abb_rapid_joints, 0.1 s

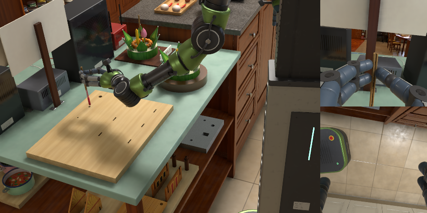R joints -28 45 35 19 -115 30, 563 71 188, 0 0 -100, 100 0 0, 126, tips 0 -75 146, 12 74 147, -12 74 147. L joints 97 7 52 107 -65 -35, 156 780 171, 23 97 0, 97 -23 0, 3, tips 0 11 145, 12 -10 146, -12 -9 146. Torso joints 804. Base. Camera -1114 174 896, 81 21 -55, 20 -98 -7
T_ROB_R: MoveAbsJ [-27.7,45.3,34.8,19.3,-115.4,30.5], vmax, fine, tool0;
T_ROB_R: g_MoveTo 126.1;
T_ROB_R: Set_thumb [0.0,-74.8,145.6];
T_ROB_R: Set_index [11.5,73.6,146.7];
T_ROB_R: Set_middle [-11.5,73.6,146.7];
T_ROB_L: MoveAbsJ [97.3,7.3,51.8,106.7,-65.3,-34.8], vmax, fine, tool0;
T_ROB_L: g_MoveTo 3.2;
T_ROB_L: Set_thumb [0.0,10.7,144.9];
T_ROB_L: Set_index [11.5,-9.8,146.4];
T_ROB_L: Set_middle [-11.5,-9.4,146.4];
Set_torso [803.7];
Set_base [0.0,0.0,0.0];

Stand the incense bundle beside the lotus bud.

T_ROB_R: MoveAbsJ [-27.8,45.3,34.7,19.3,-115.4,30.5], vmax, fine, tool0;
T_ROB_L: MoveAbsJ [97.2,6.3,54.6,106.0,-64.7,-32.9], vmax, fine, tool0;
T_ROB_L: g_MoveTo 0.0;
T_ROB_L: Set_thumb [0.0,4.5,142.3];
T_ROB_L: Set_index [11.5,-5.6,144.4];
T_ROB_L: Set_middle [-11.5,-3.4,144.2];
